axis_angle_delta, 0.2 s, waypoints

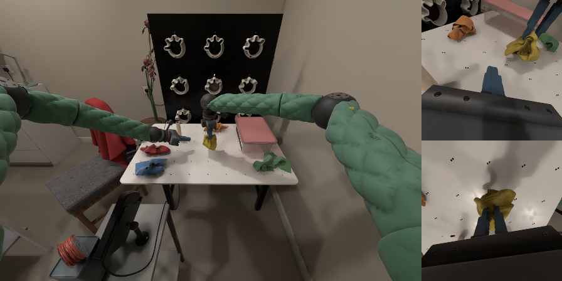R 883 37 122, 0 -1 -100, -94 -33 1, 11. L 906 169 81, 41 -81 -42, -89 -45 0, 0. Base. Head 2 36. Camera 154 6 637, 80 3 -60, 4 -100 0

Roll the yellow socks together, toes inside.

right position: -1.8 -1.0 0.0; rotation: -0.29 0.96 -0.02 4.5; gripper: 0.6
left position: 0.0 0.0 0.0; gripper: 0.1
base: 0.0 0.0 0.0
head: -0.1 -0.1
